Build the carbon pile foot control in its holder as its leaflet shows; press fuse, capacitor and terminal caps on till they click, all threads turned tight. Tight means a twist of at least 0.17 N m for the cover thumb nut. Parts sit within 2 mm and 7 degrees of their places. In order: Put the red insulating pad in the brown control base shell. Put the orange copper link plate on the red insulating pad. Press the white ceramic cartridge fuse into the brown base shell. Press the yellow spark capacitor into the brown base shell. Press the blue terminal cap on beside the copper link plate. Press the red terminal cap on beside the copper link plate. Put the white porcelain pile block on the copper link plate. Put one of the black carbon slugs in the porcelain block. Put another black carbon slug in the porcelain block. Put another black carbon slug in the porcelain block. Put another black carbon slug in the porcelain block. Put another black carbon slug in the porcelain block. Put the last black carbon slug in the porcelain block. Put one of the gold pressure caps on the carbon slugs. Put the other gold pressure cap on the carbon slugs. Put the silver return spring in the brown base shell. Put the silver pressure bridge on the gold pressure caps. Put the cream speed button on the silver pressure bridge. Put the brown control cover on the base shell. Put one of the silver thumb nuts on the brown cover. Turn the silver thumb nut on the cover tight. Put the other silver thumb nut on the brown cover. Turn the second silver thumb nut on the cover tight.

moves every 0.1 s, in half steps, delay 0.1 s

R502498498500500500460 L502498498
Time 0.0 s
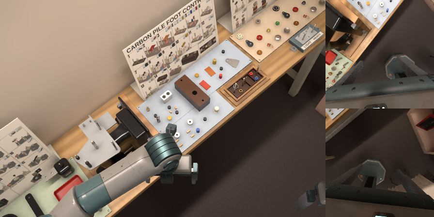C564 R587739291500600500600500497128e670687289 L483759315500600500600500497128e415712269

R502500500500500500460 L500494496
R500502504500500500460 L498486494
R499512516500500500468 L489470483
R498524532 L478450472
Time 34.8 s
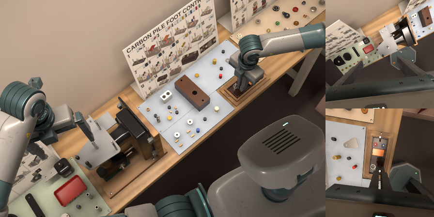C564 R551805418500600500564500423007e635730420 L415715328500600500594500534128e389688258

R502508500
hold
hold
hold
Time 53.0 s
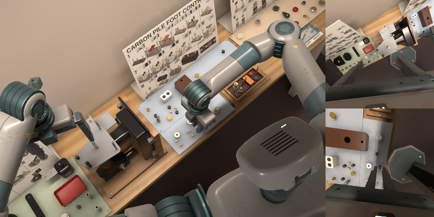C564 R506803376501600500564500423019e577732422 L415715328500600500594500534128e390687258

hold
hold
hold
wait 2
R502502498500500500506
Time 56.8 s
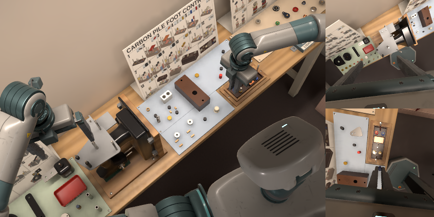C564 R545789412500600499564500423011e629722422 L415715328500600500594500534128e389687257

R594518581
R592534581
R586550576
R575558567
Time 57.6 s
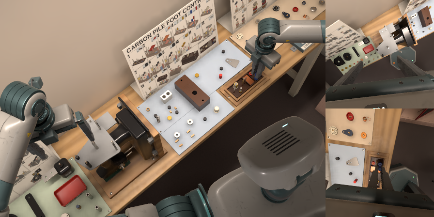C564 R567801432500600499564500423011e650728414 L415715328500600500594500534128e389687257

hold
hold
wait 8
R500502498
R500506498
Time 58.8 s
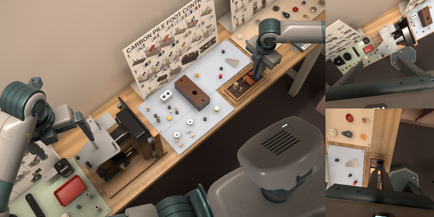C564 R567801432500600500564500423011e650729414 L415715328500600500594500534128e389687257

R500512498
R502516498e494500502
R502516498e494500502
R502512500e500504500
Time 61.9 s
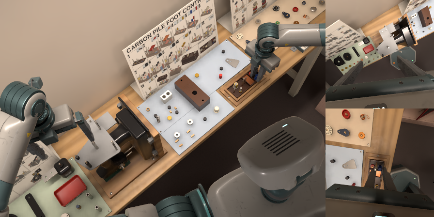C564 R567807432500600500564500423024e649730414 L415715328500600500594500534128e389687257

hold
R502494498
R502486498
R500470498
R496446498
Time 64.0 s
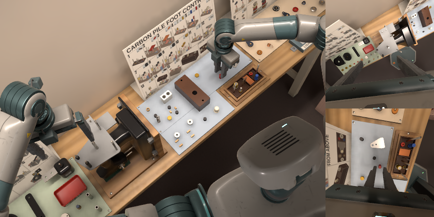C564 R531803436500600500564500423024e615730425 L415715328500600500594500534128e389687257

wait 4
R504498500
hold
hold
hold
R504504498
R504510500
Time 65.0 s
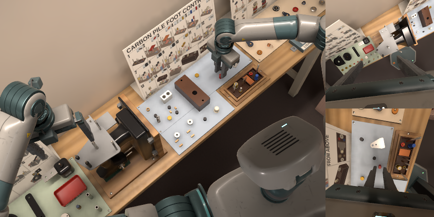C564 R531803436500600500564500423024e615730425 L415715328500600500594500534128e389687257

R504522500
R502532500
R502530498
R502524498
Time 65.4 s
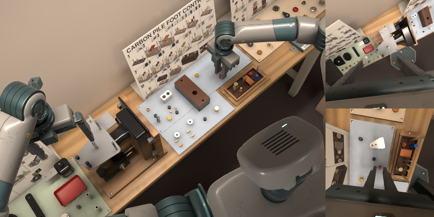C564 R531807436500600500564500423024e615731425 L415715328500600500594500534128e389687257

hold
hold
hold
hold
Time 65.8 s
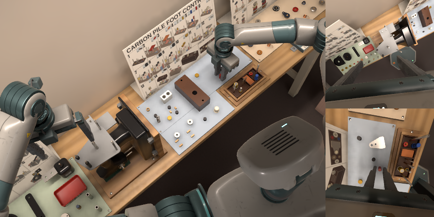C564 R531809436500600500564500423024e615733424 L415715328500600500594500534128e389687257

hold
hold
hold
R502498500500500500475
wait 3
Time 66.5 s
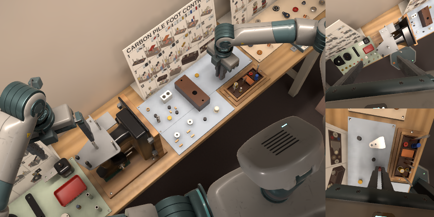C564 R531809436500600500564500423011e615733424 L415715328500600500594500534128e389687257

R506494498
R512484499
R530468500
R558454504
R591452505
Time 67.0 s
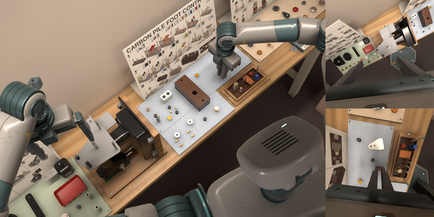C564 R534807436500600500564500423011e617732424 L415715328500600500594500534128e389687257

R617466507
R627482507
R621492505
R599498505
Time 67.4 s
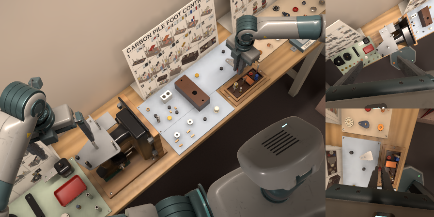C564 R554801438500600500564500423011e637729420 L415715328500600500594500534128e389687257

R568498503
R540500501
hold
hold
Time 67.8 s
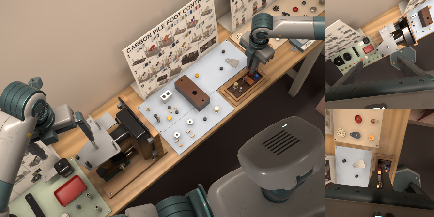C564 R562801438500600500564500423011e644728417 L415715328500600500594500534128e389687257

hold
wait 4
R502500500
R502504500
R502512498
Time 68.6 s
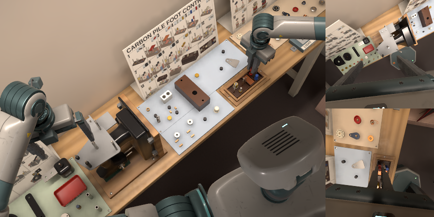C564 R563802438500600500564500423011e645729417 L415715328500600500594500534128e389687257

R502516498
R500516498
R500512500
hold
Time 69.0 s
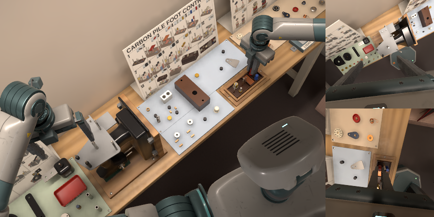C564 R563804438500600500564500423011e644730417 L415715328500600500594500534128e389687257

R502502498
hold
hold
hold
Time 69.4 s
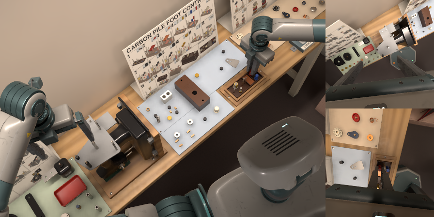C564 R563805438500600500564500423011e644730417 L415715328500600500594500534128e389687257

R502502500
R502504500
R502508500e496498502
R502508498
R502508498
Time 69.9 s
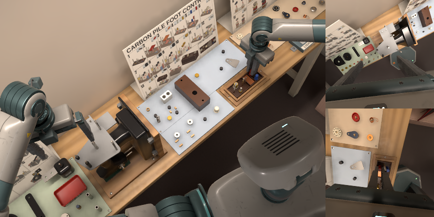C564 R563806438500600500564500423011e644730417 L415715328500600500594500534128e389687257

R502508498
R502512498
R502514498
hold
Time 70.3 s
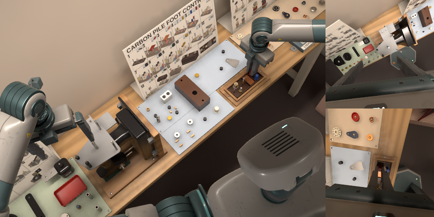C564 R563806438500600500564500423011e644730417 L415715328500600500594500534128e390687258

hold
R502508500
R502504500
R502502498
R502500498
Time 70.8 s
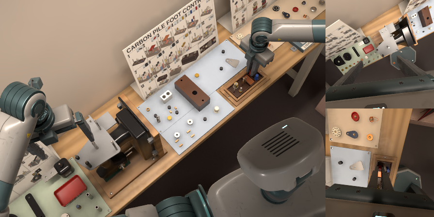C564 R562806438500600500564499423011e644730417 L415715328500600500594500534128e390688258

hold
hold
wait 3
R502500500500500500510
R502500500500500500507
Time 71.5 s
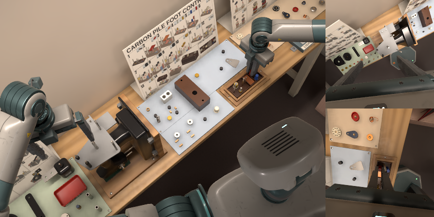C564 R562806438500600500564500423011e644730417 L415715328500600500594500534128e390688258

hold
hold
R502492498
R502482498
R498464496500498502500
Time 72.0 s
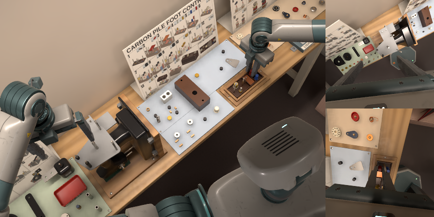C564 R563806438500600500564500423018e644730417 L415715328500600500594500534128e390688258

R490442495500494502500
R469438488500480500500
R436450481500462500500
R401470469500444500500
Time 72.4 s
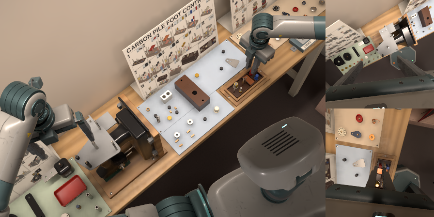C564 R560798437500600500569500427018e641726418 L415715328500600500594500534128e390688258

R373484463500432500500
R354492457500426500500e360492536
R346496453500422500500
R344498451500420500500
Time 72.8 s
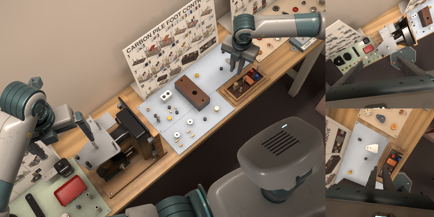C564 R539796432500600500591500458018e621725424 L415715328500600500594500534128e390688258

R344498451500420502500
R344498451500420502500
R344498451500420502500
R344500451502420502500
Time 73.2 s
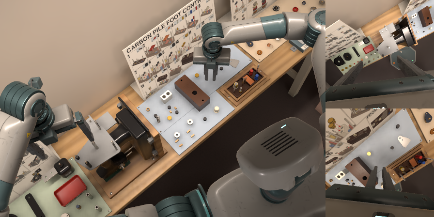C564 R514796424501600499600499501018e595725426 L415715328500600500594500534128e390688258

R344502451502420502500
R350508453502422502500
R363518458500426502500
R389524466500440502500
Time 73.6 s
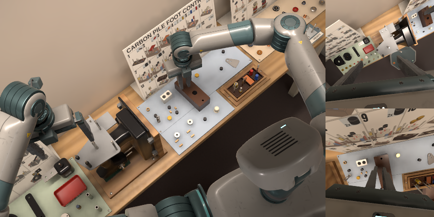C564 R488796417501600500590499544018e570726421 L415715328500600500594500534128e390687258

R424524476500456502500
R459516487502474502500
R483508493
hold
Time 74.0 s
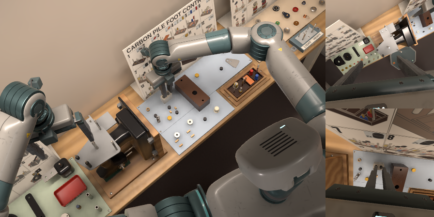C564 R476800413501600500576500565018e560728417 L415715328500600500594500534128e390687258

hold
R500498500500500502500
hold
R502498500
hold
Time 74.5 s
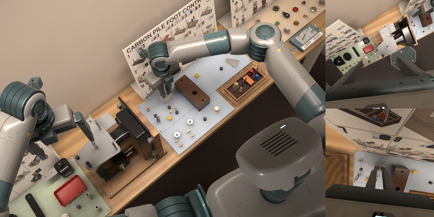C564 R475800413500600500576500565018e560728417 L415715328500600500594500534128e390687258

hold
R502498498500500500539
hold
hold
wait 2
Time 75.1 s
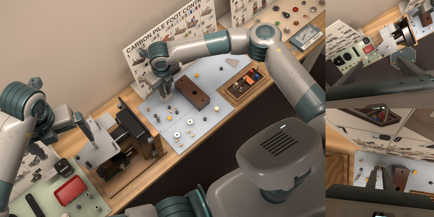C564 R475800413500600500576500565018e560728417 L415715328500600500594500534128e390687258

hold
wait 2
R502500500
R502502500
R502510500500502500500
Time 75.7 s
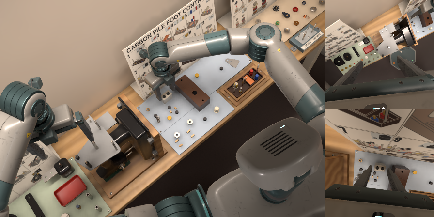C564 R475801413500600500576500565057e560728417 L415715328500600500594500534128e390687258

R502520500
R502530500
R502536500
R504532498
